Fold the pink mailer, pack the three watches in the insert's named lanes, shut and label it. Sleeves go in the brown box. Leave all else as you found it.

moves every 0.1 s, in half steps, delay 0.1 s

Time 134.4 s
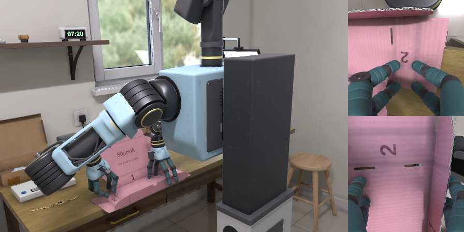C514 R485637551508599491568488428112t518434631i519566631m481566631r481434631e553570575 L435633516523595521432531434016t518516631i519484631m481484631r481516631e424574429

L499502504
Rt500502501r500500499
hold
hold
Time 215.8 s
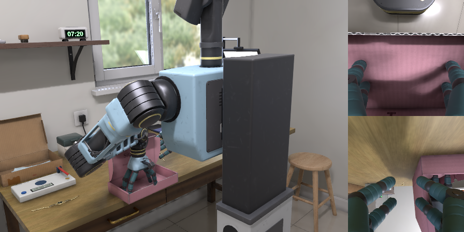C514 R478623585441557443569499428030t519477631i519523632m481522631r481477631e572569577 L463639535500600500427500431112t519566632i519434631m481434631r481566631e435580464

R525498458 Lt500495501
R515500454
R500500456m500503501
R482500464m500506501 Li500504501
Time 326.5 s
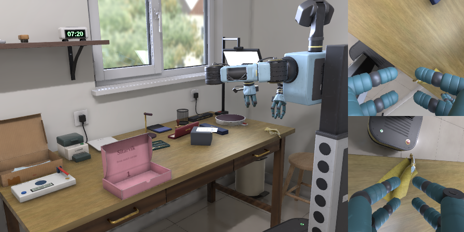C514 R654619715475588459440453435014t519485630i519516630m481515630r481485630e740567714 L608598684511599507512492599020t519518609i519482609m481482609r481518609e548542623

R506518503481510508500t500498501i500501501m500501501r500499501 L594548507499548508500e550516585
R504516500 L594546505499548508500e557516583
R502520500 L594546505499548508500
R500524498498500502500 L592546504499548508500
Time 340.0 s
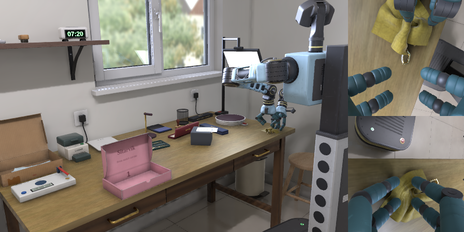C514 R655637716468582452440444443016t519484631i519516631m481516631r481484631e740573710 L636629698505600507583500445034t519525609i519475610m481475609r481525610e573549653

L498524500
L498538498496504504500
L498546498496504504500
L498548498496506504500
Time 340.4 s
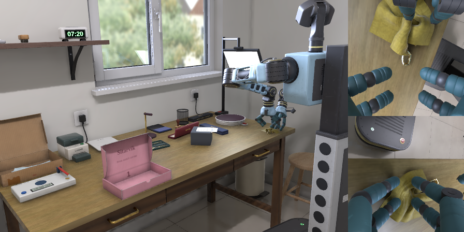C514 R655637716468582452440444443016t519484631i519516631m481516631r481484631e740573710 L635632698504600506583500444033t519524609i519475609m481476609r481525610e574551654

L498546500496504504500
L498538500
L498528500
L500518498
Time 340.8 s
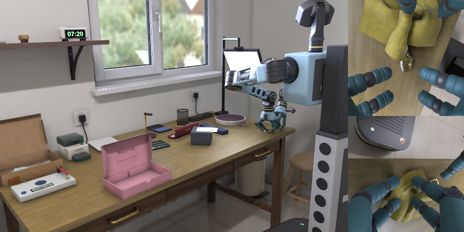C514 R655637716468582452440444443016t519484631i519516631m481516631r481484631e740573710 L635639698502600503582500442032t519524609i519476609m481476609r481525610e577555655

hold
hold
hold
hold
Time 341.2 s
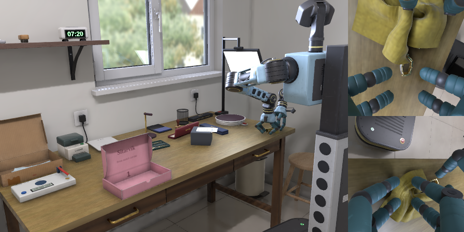C514 R655637716468582452440444443016t519484631i519516631m481516631r481484631e740573710 L635642697502600503581500442032t519524609i519476609m481476609r481525610e578556655

L498506498498502500500
L496512496498502502500
L498512496498500502500
L498506498
hold
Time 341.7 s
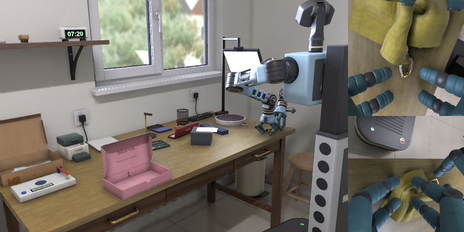C514 R655637716468582452440444443016t519484631i519516631m481516631r481484631e740573710 L635643697501600502581500442032t519524609i519476609m481476609r481525610e578556655

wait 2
L500504500
L500508500
L500512498
L500512498
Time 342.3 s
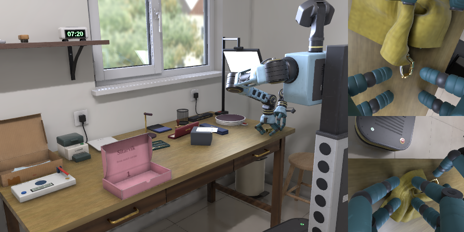C514 R655637716468582452440444443016t519484631i519516631m481516631r481484631e740573710 L635644697501600502581500442032t519524609i519476609m481476609r481525610e578557655

L500512498
R500500500500500500500 L500500500m500499500
L498498500t500501500m500499501r500501501
Li500499500
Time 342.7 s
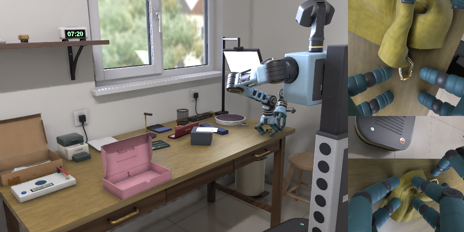C514 R655636716468582453440444443016t519484631i519516631m481516631r481483632e740573710 L635645697501600502581500442032t519524609i519476609m481476609r481524609e579557655

Rr500478503 Lm500499501
hold
Rr500480502 L500500498
Lt500495500i500505500m500504500r500496500
Rr500481502
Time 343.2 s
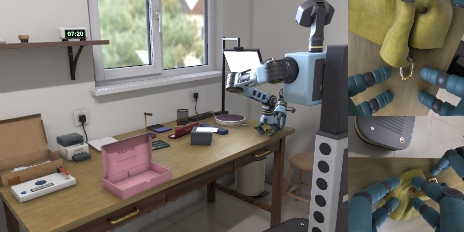C514 R655636716468582453441444443016t519484631i519516631m481516631r481480633e740573710 L635644697501600502581500442033t519524609i519475609m481476609r481524609e579557655

Rr500482502 Lt500495500m500505500r500495500
Rr500483502 Lt500495500i500505500m500505500r500495500
Rr500484502 Lt500495500i500505500m500505500r500495500
Rr500485502 Lt500495500i500505500m500505500r500495500
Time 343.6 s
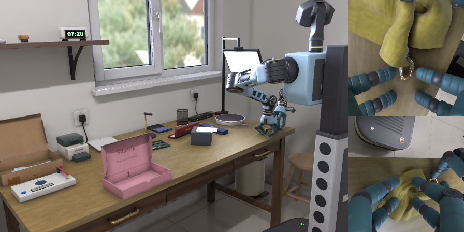C514 R655636716468582453441444443016t519484631i519516631m481516631r481481632e740573710 L635644697501600502581500442021t519518609i519481609m481481609r481519609e579557655

Lt500495500i500505500m500505500r500495500
Rr500486502 Lt500495500i500505500m500505500r500495500
Lt500495500i500505500m500505500r500495500
Rr500487502 Lt500495500i500505500m500505500r500495500
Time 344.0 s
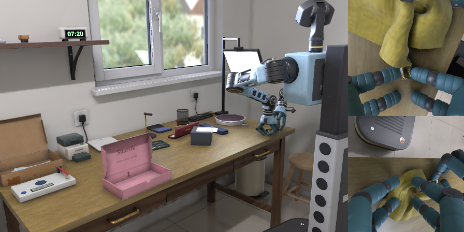C514 R655636716468582453441444443016t519484631i519516631m481516631r481481632e740573710 L635645697501600502581500442010t519512609i519486609m481486609r481513609e579557655

Lt500499500i500501500m500505500r500495500
Rr500488502 Lt500501500m500505500r500495500
L500502498m500505500r500495500
Rr500489502 Lt500498499i500503498m500501499r500499499
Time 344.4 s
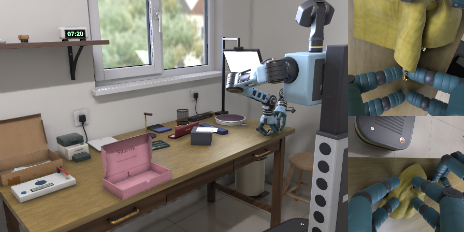C514 R655636716468582453440444443016t519484631i519516631m481516631r481481632e740573710 L635644697501600502581500442006t519511609i519488610m481492609r481508609e579557655

L500502498t500494496i500508495m500505495r500495495
Rr500490502 Lt500491494i500513491m500510491r500490491
Lt500493495i500511492m500509492r500491492
Rr500491502 Lt500495497i500509494m500507495r500493495
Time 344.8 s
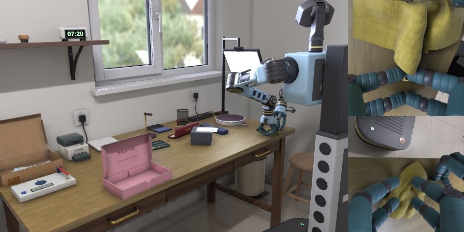C514 R655636716468582453440444443016t519484631i519516631m481516631r481482632e740573710 L635645697501600502581500442000t519507607i519491608m481495607r481505607e579557655

L498502498t500497499i500505497m500504498r500496498
Rr500492502 Lt500499501i500502500m500501500r500499500
L498502498i500502499
Lm500502499
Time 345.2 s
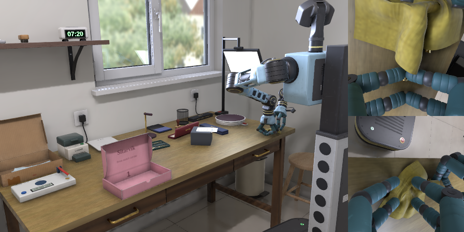C514 R655636716468582453440444443016t519484631i519516631m481516631r481482632e740573710 L635645697501600502581500442000t519507607i519491608m481494608r481506608e579557655

Rr500493502
Lr500497498
L498500498
Rr500494502
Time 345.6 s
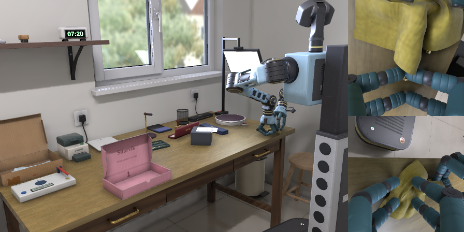C514 R655636716468582453440444443016t519484631i519516631m481516631r481482632e740573710 L635645697501600502581500442000t519507608i519491608m481494608r481506608e579557655

hold
L500502498
hold
Rr500494501
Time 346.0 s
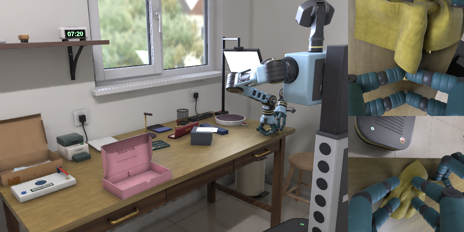C514 R655636716468582453440444443016t519484631i519516631m481516631r481483632e740573710 L635644697501600502581500442000t519507608i519491608m481494608r481506608e578557655

Rr500495501
L498500498
hold
hold
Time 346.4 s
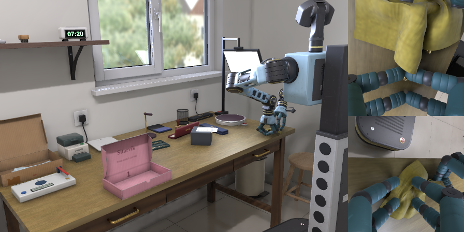C514 R655636716468582453440444443016t519484631i519516631m481516631r481483631e740573710 L635644697501600502581500442000t519507608i519491608m481494608r481506608e579557655

Rr500496501
R500506496
R500510496 L498498498
Rr500496502
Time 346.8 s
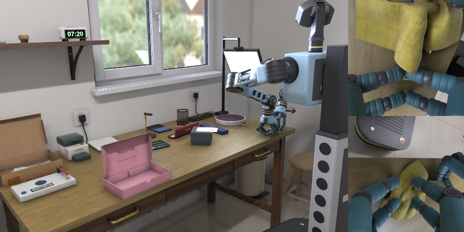C514 R655637716468582453440444443016t519484631i519516631m481516631r481484631e740573710 L635644697501600502581500442000t519507608i519491608m481494608r481506608e578557655

hold
Rr500493503
hold
Rr500491503
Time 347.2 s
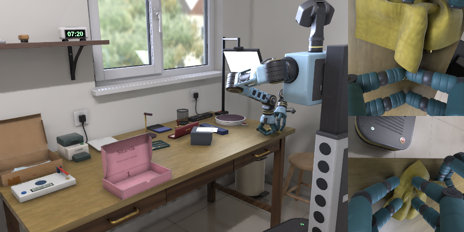C514 R655637716468582453440444443016t519484631i519516631m481516631r481487630e740574710 L635644697501600502581500442000t519507608i519491608m481494608r481506608e578557655

Rr500490503
Rr500489503
hold
Rr500488503
hold
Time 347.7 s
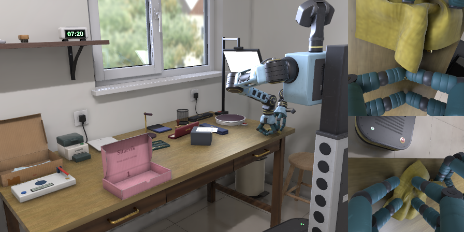C514 R655637716468582453440444443016t519484631i519516631m481516631r481487630e740574710 L635644697501600502581500442000t519507608i519492608m481494608r481506608e578557655

Rr500487503
L497500494
Rr500486504 L493500489
L489500487
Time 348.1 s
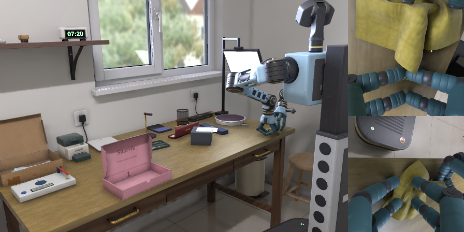C514 R655637716468582453440444443016t519484631i519516631m481516631r481486630e740574710 L635644697501600502581500442000t519507608i519492608m481494608r481506608e578557654

L489500487
Rr500485504 L489500487
L489500487t500498499i500503499m500503498
Rr500484504 L487498487
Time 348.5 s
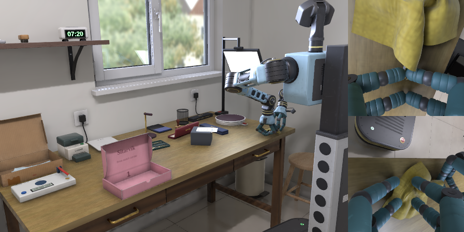C514 R655637716468582453440444443016t519484631i519516631m481516631r481486630e740574710 L633644695501600502581500442000t519507608i519492608m481494608r481506608e576556654

L489498487
L487500487
Rr500483504 L489500487
L489500487
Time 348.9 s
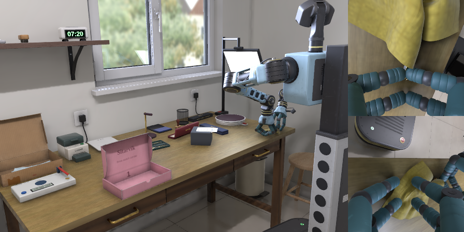C514 R655637716468582453440444443016t519484631i519516631m481516631r481486631e740574710 L631644693501600502581500442000t519507608i519492608m481494608r481506608e574556652

L491500489
Rr500482504 L493500493
hold
hold
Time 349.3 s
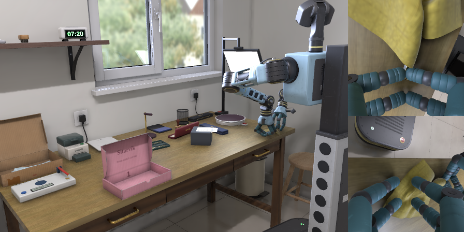C514 R655637716468582453440444443016t519484631i519516631m481516631r481486631e740574710 L630644692501600502581500442000t519507608i519492608m481494608r481506608e573556651

Rr500481504
hold
hold
L496500496
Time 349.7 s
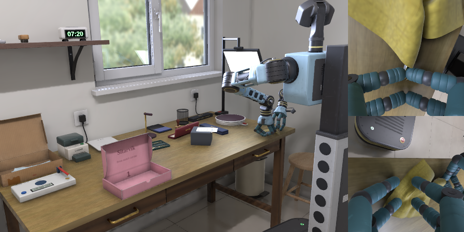C514 R655637716468582453441444443016t519484631i519516631m481516631r481485631e740574710 L630644692501600502581500442000t519507608i519492608m481494608r481506608e573556651

Rr500480503 L493500491
L489500489
L487500489
Rr500480504 L487500489
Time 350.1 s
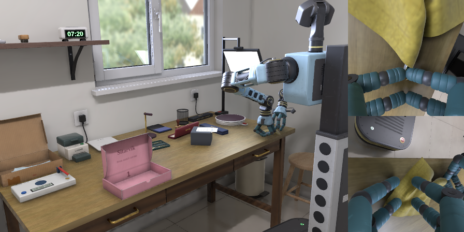C514 R655637716468582453441444443016t519484631i519516631m481516631r481485630e740574710 L628644690501600502581500442000t519507608i519492608m481494608r481506608e571555650

Rr500480504 L487500489
L489500489
Rr500479504 L489500489
L489500489t500498499i500503498m500504498r500496498
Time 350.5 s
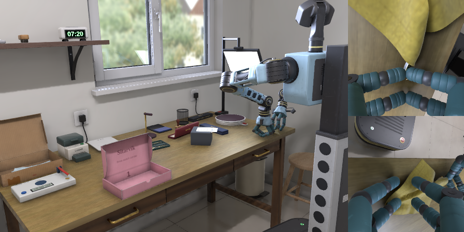C514 R655637716468582453441444443016t519484631i519516631m481516631r481485630e740574710 L627644689501600502581500442000t519507608i519492608m481494608r481506608e570555649

L489500489t500497498m500504497
L487500489i500504497m500505497r500495497
L489500489t500496498i500505497m500506496r500494496
L491500491t500496497
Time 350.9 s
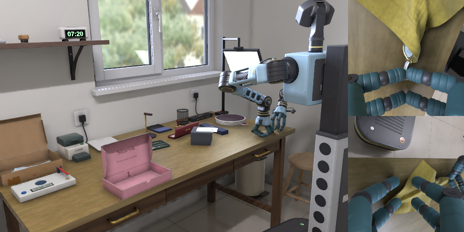C514 R655637716468582453441444443016t519484631i519516631m481516631r481485631e740574710 L625644687501600502581500442000t519507608i519493607m481494608r481506608e567554648

Rr500478504 Li500505497
hold
hold
Lt500495496i500507496m500508494r500493494
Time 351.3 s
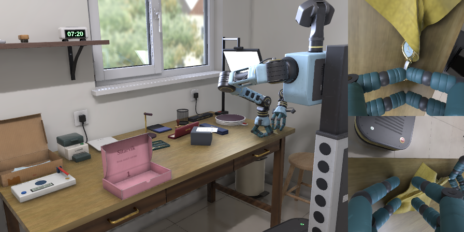C514 R655637716468582453441444443016t519484631i519516631m481516631r481485631e740574710 L624644687501600502581500442000t519506608i519493607m481494608r481506608e567554647

Lt500494495i500508495m500509493r500491493
hold
hold
Lt500496497i500505498m500506496r500494496
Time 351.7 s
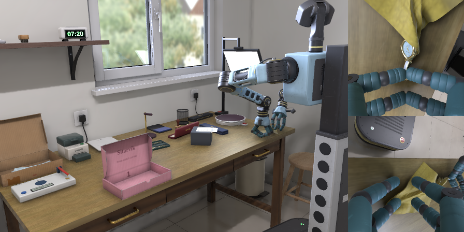C514 R655637716468582453441444443016t519484631i519516631m481516631r481484631e740574710 L624644687501600502581500442000t519506608i519493607m481495608r481505608e567554647

Rr500477504 L498500498
L494500495
L491502493t500495496i500506496m500507495r500493495
L489502491i500506497
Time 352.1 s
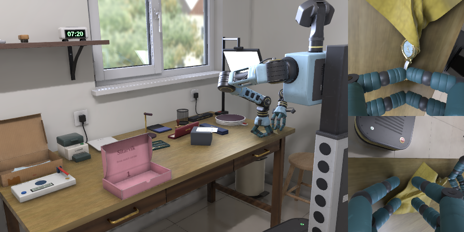C514 R655637716468582453441444443016t519484631i519516631m481516631r481484631e740574710 L623643686501600502581500442000t519507609i519493607m481495608r481506608e566554647

Rr500477504 L489502489t500494495i500507496m500508494r500492494
L487500487i500508495m500509493r500491493
Rr500477505 L487500487t500493493i500510493m500511491r500489491
L487502489t500492493i500511492m500512490r500488490
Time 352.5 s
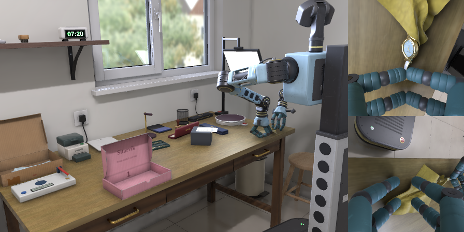C514 R655637716468582453441443443016t519484631i519516631m481516631r481484631e740574710 L622643685501600502581500442000t519507609i519493607m481495608r481505608e565554646

L487500489t500491492i500512491m500513489r500487489
Rr500476504 L487500491t500492493i500510493m500512490r500488490
L487502491t500491492i500511492m500513489r500487489
L487502491
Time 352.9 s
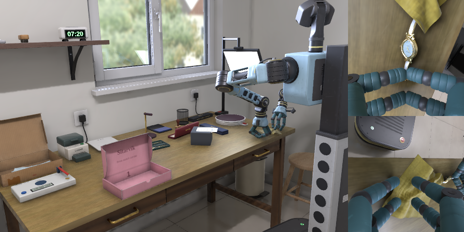C514 R655637716468582453441444443016t519484631i519516631m481516631r481484632e740573710 L620643683501600502581500442000t519507609i519494607m481495608r481505608e563553644

L487502489
L489502489
Rr500476503 L491502489
hold
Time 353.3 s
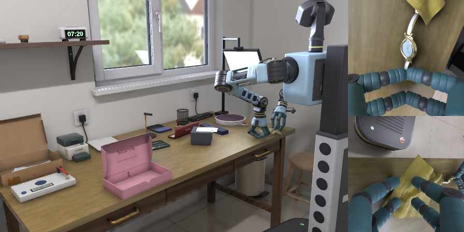C514 R655637716468582453441444443016t519484631i519516631m481516631r481484632e740573710 L618643681501600502581500442000t519507609i519494607m481495608r481505608e562553642

hold
hold
hold
Rr500476503
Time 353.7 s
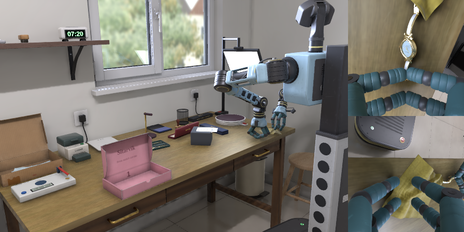C514 R655637716468582453441444443016t519484631i519516631m481516631r481484632e740573710 L617643681501600502581500442000t519507609i519494607m481495608r481505608e561553642

hold
hold
hold
hold
